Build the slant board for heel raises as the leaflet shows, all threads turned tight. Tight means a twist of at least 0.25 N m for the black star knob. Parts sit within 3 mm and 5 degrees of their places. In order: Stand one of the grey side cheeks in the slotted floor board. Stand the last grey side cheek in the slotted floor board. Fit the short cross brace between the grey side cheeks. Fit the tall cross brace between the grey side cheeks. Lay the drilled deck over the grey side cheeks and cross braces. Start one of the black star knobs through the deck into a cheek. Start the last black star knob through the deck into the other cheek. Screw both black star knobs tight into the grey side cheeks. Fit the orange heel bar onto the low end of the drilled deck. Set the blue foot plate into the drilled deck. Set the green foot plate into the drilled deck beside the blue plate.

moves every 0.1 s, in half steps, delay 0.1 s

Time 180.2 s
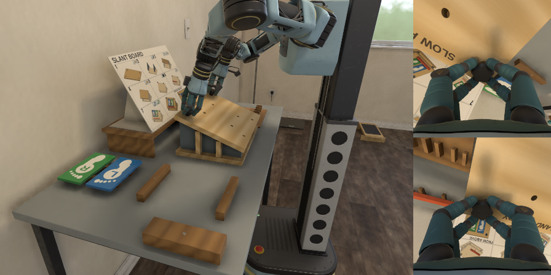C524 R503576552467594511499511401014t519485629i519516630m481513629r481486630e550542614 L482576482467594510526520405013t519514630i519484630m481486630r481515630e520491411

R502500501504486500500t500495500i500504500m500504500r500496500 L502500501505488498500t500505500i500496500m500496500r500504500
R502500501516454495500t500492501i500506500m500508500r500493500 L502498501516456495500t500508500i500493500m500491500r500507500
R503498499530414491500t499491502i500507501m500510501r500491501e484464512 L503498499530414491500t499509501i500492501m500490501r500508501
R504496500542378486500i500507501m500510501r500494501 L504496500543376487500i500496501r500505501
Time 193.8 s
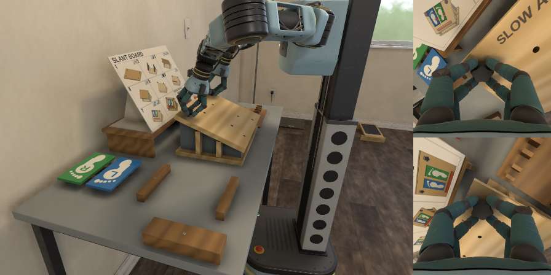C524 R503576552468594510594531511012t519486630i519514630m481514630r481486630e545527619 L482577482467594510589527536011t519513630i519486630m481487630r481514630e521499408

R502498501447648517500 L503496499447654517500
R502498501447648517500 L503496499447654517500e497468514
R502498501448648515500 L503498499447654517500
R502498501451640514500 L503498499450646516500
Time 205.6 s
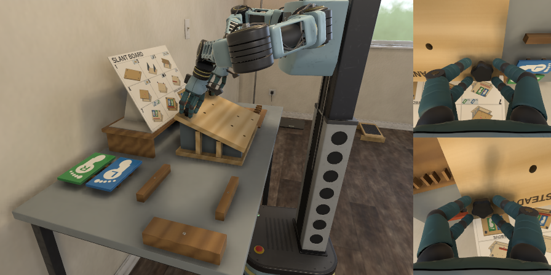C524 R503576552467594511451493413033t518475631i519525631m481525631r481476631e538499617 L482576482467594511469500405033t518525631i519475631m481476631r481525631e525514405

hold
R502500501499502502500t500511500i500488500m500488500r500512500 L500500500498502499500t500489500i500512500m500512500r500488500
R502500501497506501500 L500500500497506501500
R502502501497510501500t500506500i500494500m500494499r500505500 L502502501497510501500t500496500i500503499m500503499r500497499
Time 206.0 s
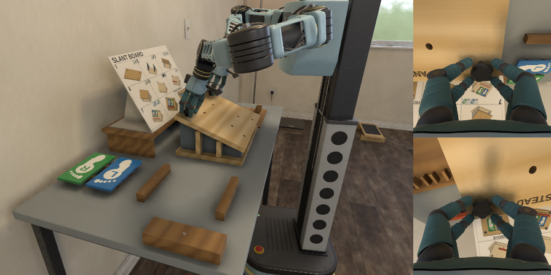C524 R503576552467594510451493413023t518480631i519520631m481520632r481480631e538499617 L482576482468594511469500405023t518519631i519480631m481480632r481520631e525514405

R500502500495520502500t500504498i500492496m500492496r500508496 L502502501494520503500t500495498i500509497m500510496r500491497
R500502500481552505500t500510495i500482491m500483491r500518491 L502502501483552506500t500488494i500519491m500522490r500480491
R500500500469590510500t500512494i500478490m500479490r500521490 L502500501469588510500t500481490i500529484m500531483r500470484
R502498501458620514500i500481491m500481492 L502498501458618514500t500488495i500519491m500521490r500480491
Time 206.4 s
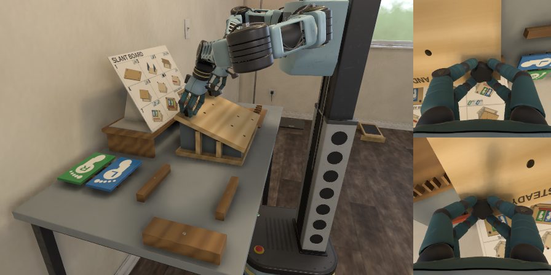C524 R503577552468594510438487422014t519485630i519515630m481514630r481485630e538500617 L482577482467594511454494412012t519515630i519486630m481485630r481515630e525514405

R502498501453634515500t500513495i500479491m500480491r500522490 L503496499454632513500i500518491m500520490r500481490
R502498501451640514500t500515494i500477489m500478490r500525488 L503496499451636514500t500488495i500521489m500522489r500478489e492478507
R502498501451640514500t500517493i500474487m500475488r500527486 L503496499451636514500t500486494i500524488m500525487r500475487
R502498501451640514500t499517492i500473485m500474486r500528484 L504496502453638515500t499485493i500525486m500526485r500474485
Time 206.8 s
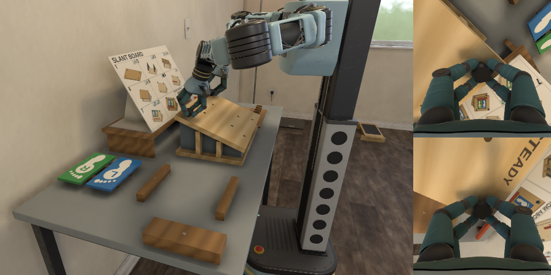C524 R503577552468594510406469487012t519486629i519514630m481513630r481486630e539506618 L482577483468594510410473466011t519514629i519487629m481486630r481514630e524512405

R502498501452640517500 L504496502453638515500
R502498501452640517500 L504496502453638515500m500526486e493476505
R502498501452642517500 L504496500453638515500
R502498501450642516500e508530502 L504496502453638515500
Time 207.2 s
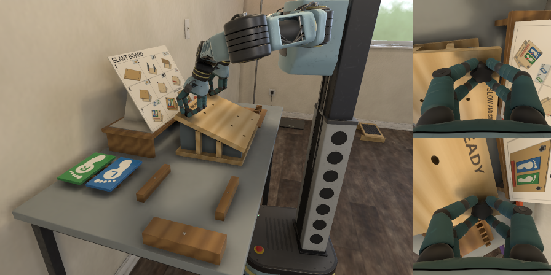C524 R503577552468594510429469563011t519486629i519514630m481513630r481486630e540511619 L482577482468594510416467543010t519513629i519487629m481487630r481514630e523509406

R502498501450640516500 L504496502451638514500
R502498501451640514500 L504496502451638514500
R502498501451640514500 L504496500453638515500e495478504
R502498501451640514500 L504496500453638515500
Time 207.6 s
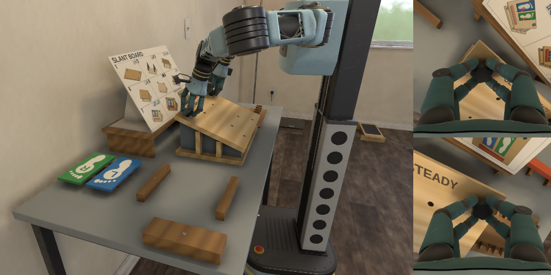C524 R503577552468594510496488599011t519486629i519514630m481513630r481486630e542516620 L482577483468594510473481594010t519513629i519487629m481487630r481514629e522505407

R501498503453642515500 L504496500453638515500
R501498503452642517500 L504496500453638515500
R501496503453642515500 L504496500453638515500e496474507
R501496503452640517500 L504496500453638515500
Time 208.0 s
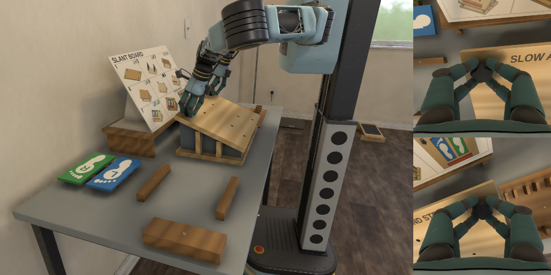C524 R503577552468594510567515573011t519486629i519514630m481513630r481486630e544521620 L482577483467594510546507588010t519513629i519487629m481487630r481514630e521502408

R501496503453640515500e509536496 L504496500453638515500
R501498503453642515500 L504496500451638514500
R501498503453636515500 L504496500453632515500
R501498503466600511500i501474486m501472485r501527486 L505496498465598510500
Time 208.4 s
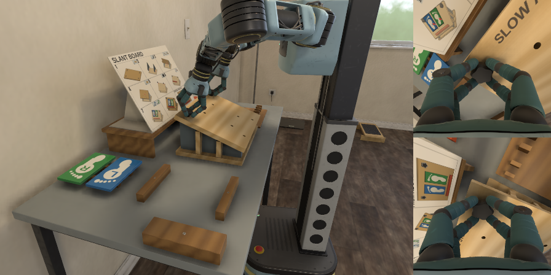C524 R503577552468594510595532502011t519486629i519514630m481514630r481487629e546528619 L481577483467594510591528530010t520513628i519487629m481487629r481514630e521498409

R503496504480558507500 Lt498487494i500526485r500472484
R503496504491526504500 Lt498487494i500526486r500473486
hold
Lm500521487
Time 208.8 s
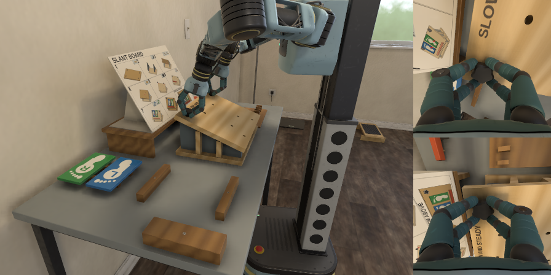C524 R503577552467594510589534468011t519486629i519514630m481515630r481488630e547531618 L481578482467594510594533496011t521512629i519485630m481491629r481514629e521497409

hold
L508494502494518503500
L508494502484544505500i500527485m500520488r500477487e498486504
L508496502481554505500e497484505
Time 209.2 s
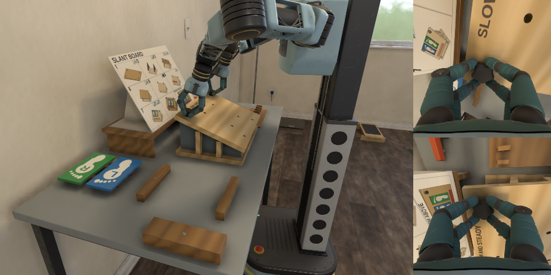C524 R503577552467594509589534468011t519486629i519514630m481515630r481488630e547531619 L481578482467594510594534492010t521512628i519485630m481491629r481513629e521497409

L509496500484544505500e498486504
R502498501 Li500528484m500517489r500476487
Lt496487494i500529485m500521487r500473486
hold
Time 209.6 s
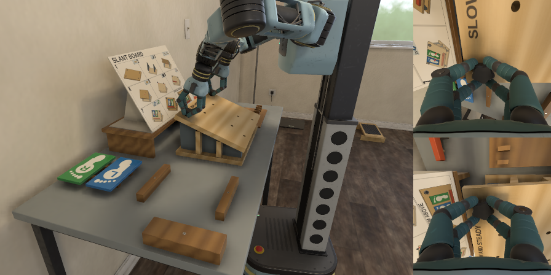C524 R503577552467594510588534468011t519486629i519514630m481515630r481488630e547531619 L481578482467594511589535470007t523508628i519485629m481494628r481512629e520495410

hold
R502496501t500512495i501479490m501477489r501520490 L508492502t496488494i500530485
R504494502t500504498i500493497m500492497r500507497 L509490500t497499499i500516494m500507496r500489495
R504490500t500499500i500501500m500501500r500499500 L511486501t497524505i500485503m500476505r500520504
R508482502t500497500i500503500m500503500r500497500 L513480498498502499500t497539505i500462502m500454504r500542503
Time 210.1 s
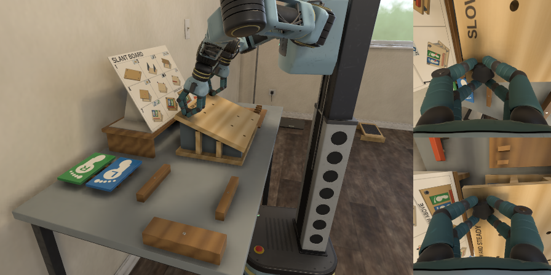C524 R503577552467594510588534468013t519486629i519515630m481516631r481487630e547531619 L481577482467594511589535470008t523509628i519484630m481493628r481512630e521495410

R514458508498504499500t500495500i500504500m500504500r500495500 L523458492501496498500t497542503i500457500m500451503r500546500
R518438521499502497500t500489501i500510500m500508500r500489500 L528440479504484497500t497533498i500466497m500458497r500532498
R503446565498500492500i500510500m500509499r500488500 L530444455510456494500t498516497i500485497m500482496
R484470612497498485500t500493502i500507501m500506500r500491501 L529460431517428489500t499506499i500497499m500494498r500504499
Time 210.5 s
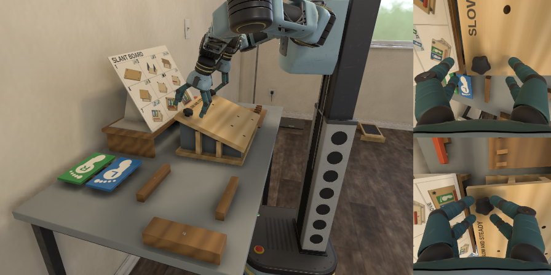C524 R505570554468594510588533466028t519478630i519522630m481523631r481479630e547529620 L485571481467594510590535473093t519553632i519444631m481445632r481554632e523493407

R466492648496498482500t500497501r500497500 L528480417522408485500m500501500
R458504667495496479500 L527490410525398484500
R450514669495496479500 L526494407527394485500
R440526663495496479500 L525496404527394485500
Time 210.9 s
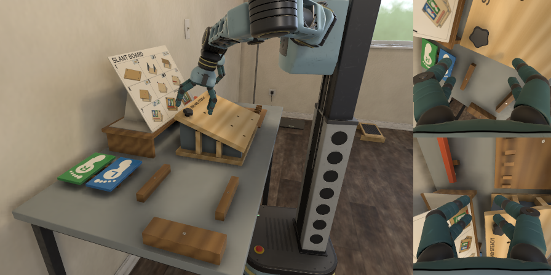C524 R500569576478597507592523467037t519473631i519527631m481528631r481473631e559522630 L489567468470595507594528521096t519556631i519444631m481444631r481556631e533495397

R424542650496496482500 L524498403527394485500
R411558636496496482500 L524498403526394482500
R398576619497496480500 L523500405525392484500
R393588603497496480500 L523502405524392486500
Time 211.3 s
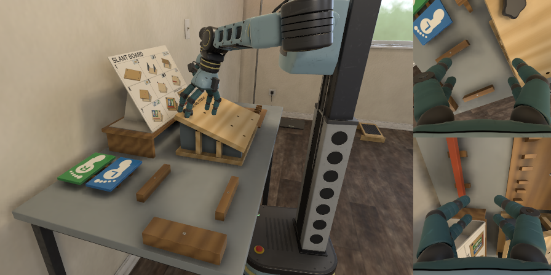C524 R488576600489599503594511469037t519473631i519527631m481528631r481473631e564519632 L492567453475597506567513573096t519556631i519444631m481444631r481556631e548501389

R398600585498498483500 L524508406522392485500e586538481
R411608570499498486500e405536424 L524510406519394486500e581542485
R440608547500498491500 L524512406518394487500
R468600526 L523514408517392486500
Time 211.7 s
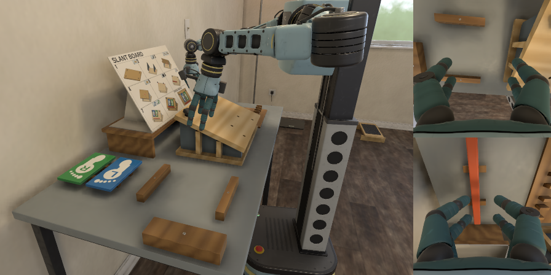C524 R472591614500600499595500470037t519473631i519527631m481528631r481473631e550525623 L496568438480598505516499599096t519556631i519444631m481444631r481556631e562507385

R488570509 L525518409516392488500
R497540501 L525520409514392487500
L525522409514392487500e550524505
L523524408512392486500e543524505
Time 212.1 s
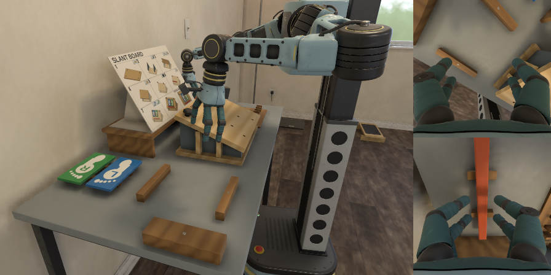C524 R470602616501600500595499470037t519473631i519527631m481528631r481473631e544529617 L499571423484599503458490590096t519556631i519444631m481444631r481556631e574513384

L523524408511392488500e539526508
L522522410509392489500
L524522411506392489500
L524522411503392490500e522510505
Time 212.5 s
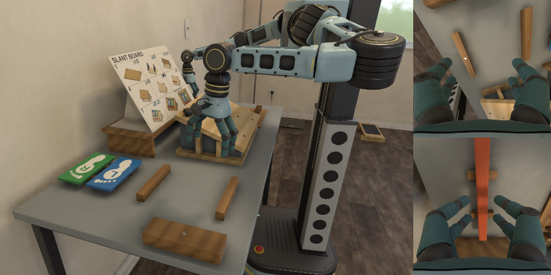C524 R469603616501600501596500470037t519473631i519527631m481528631r481473631e544529616 L502574409490599503414490550096t519556631i519444631m481444631r481556631e581517385

L524522411503392490500e518512505
L522522410501392489500e511512504
L524522411501392489500e510508503
L523520412500394491500e504506502
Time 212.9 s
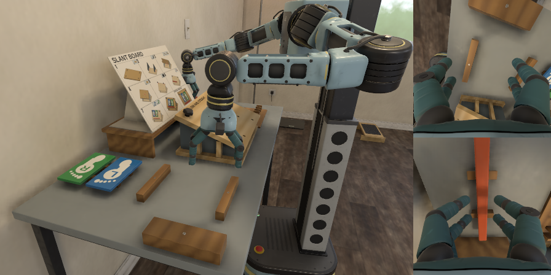C524 R469603616501600501596500470037t519473631i519527631m481528631r481473631e544529616 L506578394495600500400495493096t519556631i519444631m481444631r481556631e585519386

L521518420502404492500e502504501
L519516433501420494500e497504501
L513510457500448496500
L508506477499472497500
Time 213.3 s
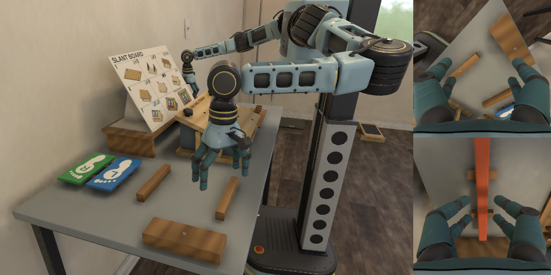C524 R469602616501600501596500470037t519473631i519527631m481528631r481473631e544529616 L509581382499600500417500444096t519556631i519444631m481444631r481556631e586520387

R502500501 L504500493
hold
hold
hold
R503518499
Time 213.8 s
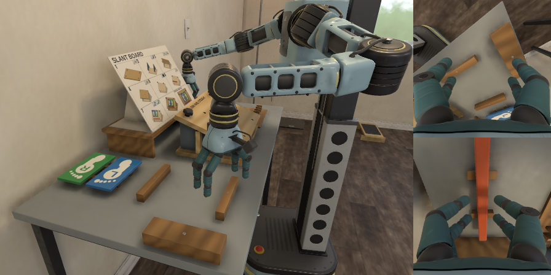C524 R469603616501600501596500470037t519473631i519527631m481528631r481473631e544529616 L509582380500600500422500438096t519556631i519444631m481444631r481556631e585520387

R503536499
R503550499
R503548499
R502534501499500502500
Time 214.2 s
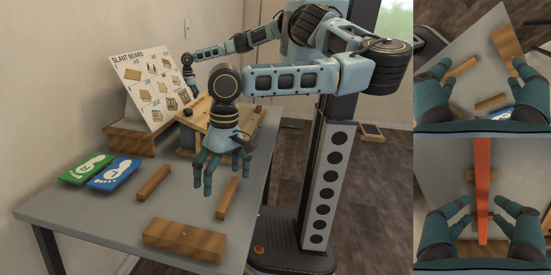C524 R469607616501600501595499470037t519473631i519527631m481528631r481473631e543531615 L509582380500600500422500438096t519556631i519444631m481444631r481556631e585520387

hold
hold
hold
hold
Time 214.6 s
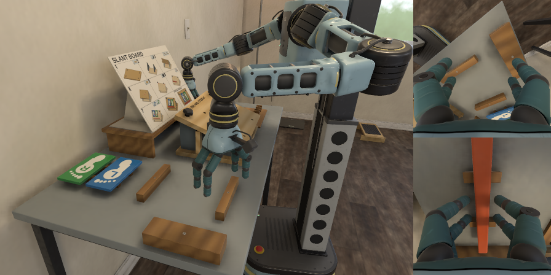C524 R469611616500600500595500470037t519473631i519527631m481528631r481473631e542533613 L509582380500600500421500438096t519556631i519444631m481444631r481556631e586520387

Rt500512500i500488499m500488500r500511500
Ri500488499
Rt500505500i500495500m500494500r500505500
Rt500506498i500489497m500490497r500510497
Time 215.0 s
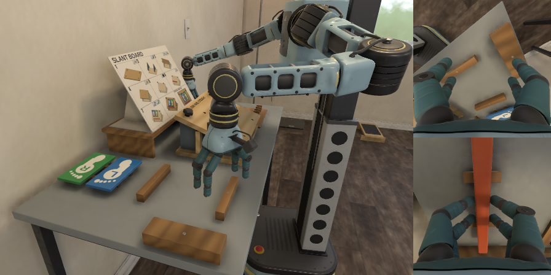C524 R469611616500600500595500470020t519483631i519519631m481519631r481481631e542533613 L509582380500600500421500438096t519556631i519444631m481444631r481556631e585520387

Rt500513494i500478491m500479491r500521491
Rt500521490i500467482m500468483r500531483
R504480500t500521490i500468482m500469483r500531483
R504446500
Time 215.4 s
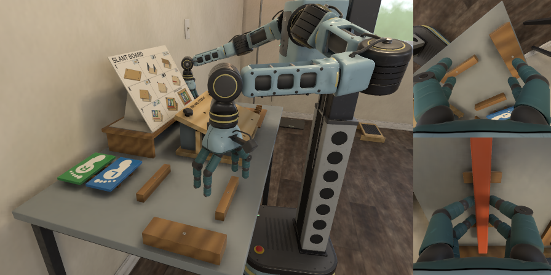C524 R469611616500600500595500470015t519484630i519516630m481516630r481484630e542533613 L509582380500600500421500438096t519556631i519444631m481444631r481556631e585520387

R517408498500496500500
R538380493500492500500
R570372489498484499500
R603374484498476499500
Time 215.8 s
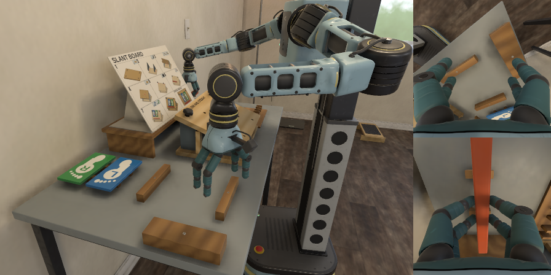C524 R472598615500600501596500472015t519484630i519516630m481516630r481484630e546528619 L509582380500600500421500438096t519556631i519444631m481444631r481556631e586520387

R626380478498470499500
R640384474499468497500
R641388464499466497500
R637394446499462497500
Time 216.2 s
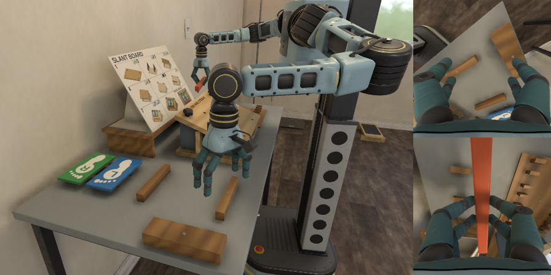C524 R491579612499600501599501487015t519484630i519516630m481516630r481484630e562520632 L509582380500600500421500438096t519556631i519444631m481444631r481556631e585520387

R622406416499460497500
R602424385499460497500
R577444357500460496500
R553466337498462495500
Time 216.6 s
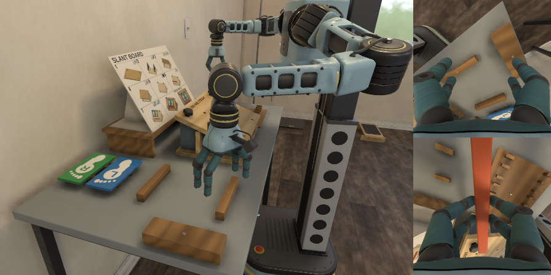C524 R509564598499600501600501508015t519484630i519516630m481516630r481484630e575512637 L510582380500600500421500438096t519556631i519444631m481444631r481556631e585520387

R532480326497464496500
R523488321498464499500e373542441
R518490318498466499500e360538423
R518490318498466499500e357524407
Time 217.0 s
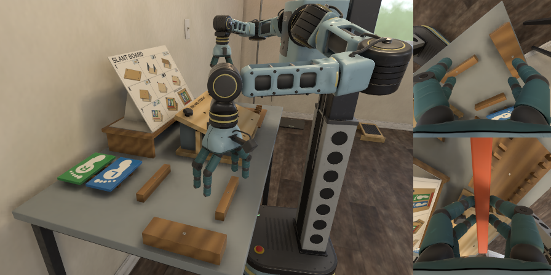C524 R514561571500600501596500528015t519484630i519516630m481516630r481484630e562517632 L509582380500600500421500438096t519556631i519444631m481444631r481556631e585520387

R518490318498466499500e358502392
R518492318498466499500e365478380
R520492319498466499500
R520492319497466501500e392472351
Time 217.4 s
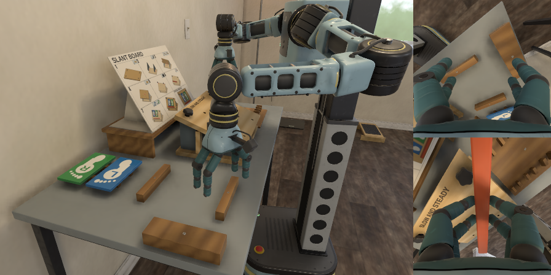C524 R516560543501600501589499545015t519484630i519516630m481516630r481484630e540519617 L509582380500600500421500438096t519556631i519444631m481444631r481556631e585520387

R519492332497468501500e414468354
R516492356497472501500e437470367
R512494395497480501500e461478405
R509496439
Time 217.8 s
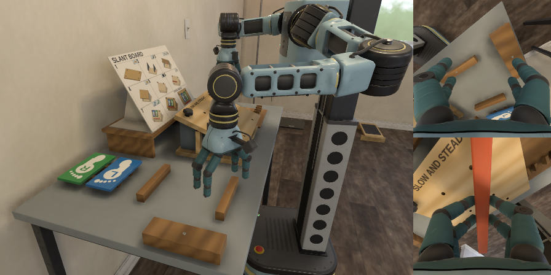C524 R518559517501600501581499559015t519484630i519516630m481516630r481484630e524514594 L509582380500600500421500438096t519556631i519444631m481444631r481556631e585520387

hold
hold
hold
Rt500519492
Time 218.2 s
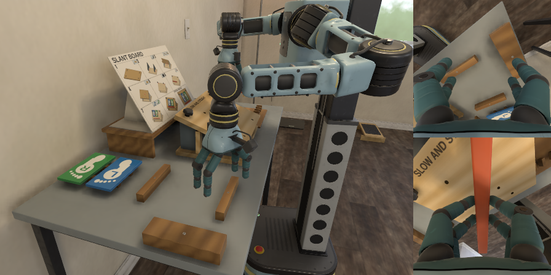C524 R519558512500600501579500562015t519484630i519516630m481516630r481484630e522513587 L509582380500600500421500438096t519556631i519444631m481444631r481556631e586520387

hold
B499503495
B497507486
B495513475
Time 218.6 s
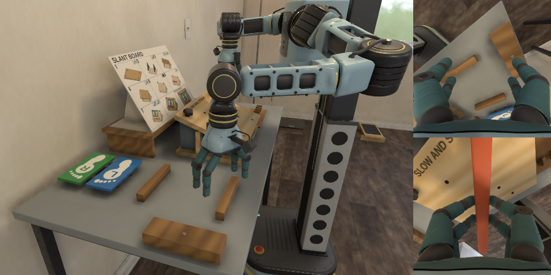C524 R519558512500600500579500561015t519484630i519516630m481516630r481484630e522513587 L508582380500600500421500439096t519556631i519444631m481444631r481556631e585520386

B493518465
B492524456
B490528447
B489532439
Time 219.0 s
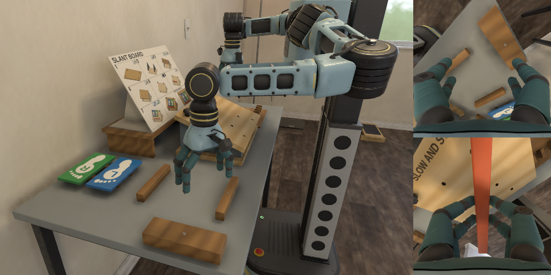C524 R521558512500600500585500553015t519484630i519516630m481516630r481484630e531513587 L497582382500600500415500447096t519556631i519444631m481444631r481556631e576520381

B488536432
B487540426
B486542421
B486544417
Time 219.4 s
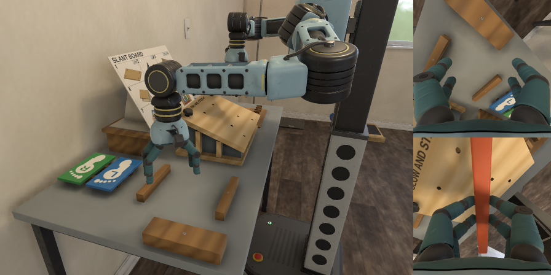C524 R526558511500600500594500535015t519484630i519516630m481516630r481484630e550513583 L477582389500600500406500465096t519556631i519444631m481444631r481556631e554520373

B486545415
B486545415
B486545415
B486544417
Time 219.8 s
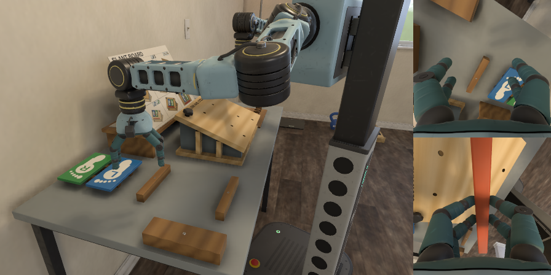C524 R531558509500600500599500511015t519484630i519516630m481516630r481484630e571513573 L454582402500600500401500489096t519556631i519444631m481444631r481556631e526520368

B486543420
B487540425
B488537430
Ri500468481m500469482 B489533437
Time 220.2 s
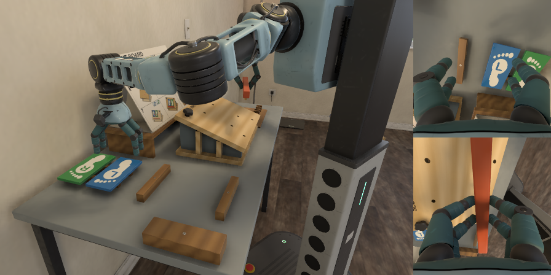C524 R536558506500600500599500489015t519484630i519516630m481516630r481484630e590513560 L436582419500600500401500511096t519556631i519444631m481444631r481556631e498520370

B490529445
B491524454
B493519463
B495514472
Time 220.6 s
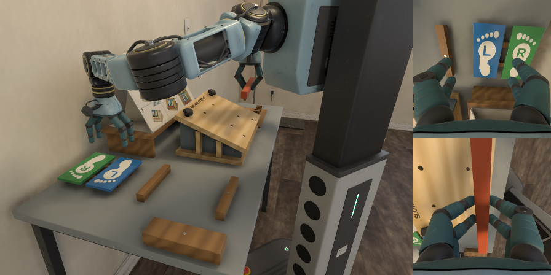C524 R538558504500600500596500474015t519484630i519516630m481516630r481484630e600513548 L427582433500600500403500526096t519556631i519444631m481444631r481556631e479520375

B497509483
hold
hold
hold
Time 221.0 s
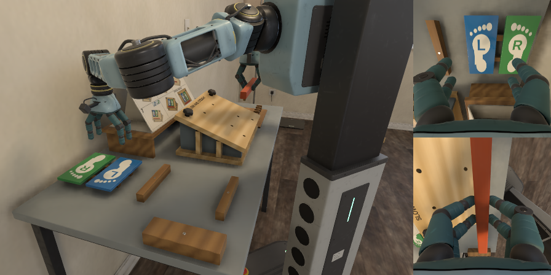C524 R539558503500600500595500470015t519484630i519516630m481516630r481484630e604513543 L424582437500600500405500530096t519556631i519444631m481444631r481556631e473520378

hold
hold
R504502497501500503500 L501504498
R514524496503500511500 L502532496
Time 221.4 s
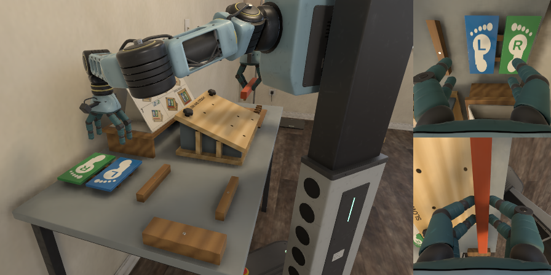C524 R539558503500600500595500470015t519484630i519516630m481516630r481484630e603513543 L425582437500600500405500530096t519556631i519444631m481444631r481556631e473520378

R524552493508500523500 L503562495
R538580489510500535500 L504590493e482478513
R544600486513500543500 L502602492e473466519
R538606485512500541500 L501602494e462456532
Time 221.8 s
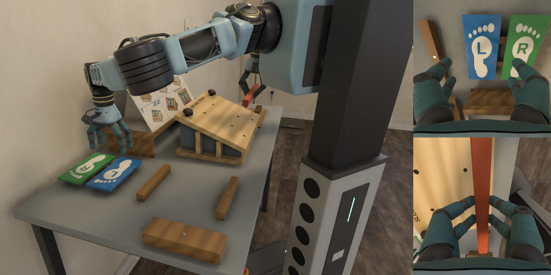C524 R542567502488599504594513470015t519484630i519516630m481516630r481484630e609516544 L424592436500600500405501530096t519556631i519444631m481444631r481556631e472519378

R527606488510500535500 L503592495e461462538
R511598492507498524500 L502564496e473474528
R499584497 L502536496e483484518
R496556500 Le493494508
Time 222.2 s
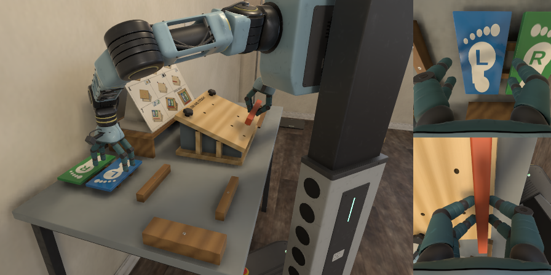C524 R545584501470595510590532471015t519484630i519516630m481516630r481484630e620525544 L424606436500600500405501530096t519556631i519444631m481444631r481556631e466513383

R497530501501500503500
hold
hold
hold
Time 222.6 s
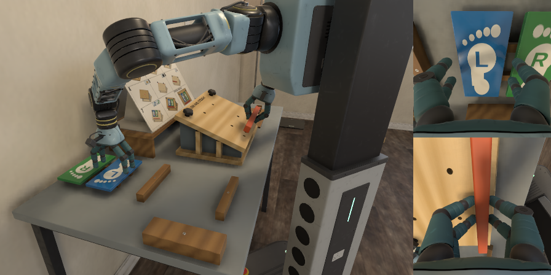C524 R544589501468594510590533472015t519484630i519516630m481516630r481484630e621529543 L424607435500600500405500530096t519556631i519444631m481444631r481556631e466512384

hold
hold
hold
L504498502
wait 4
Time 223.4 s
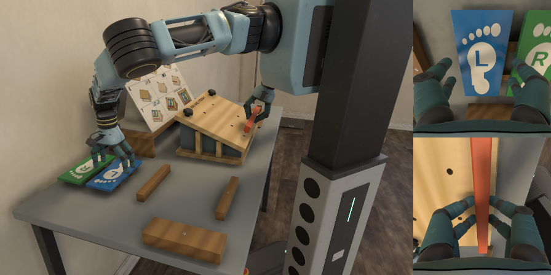C524 R544589501468594510590533472015t519484630i519516630m481516630r481484630e621529543 L425607436500600500405500530096t519556631i519444631m481444631r481556631e466512384

R499510502
R496520503
R496522503
R497518501
R497516501
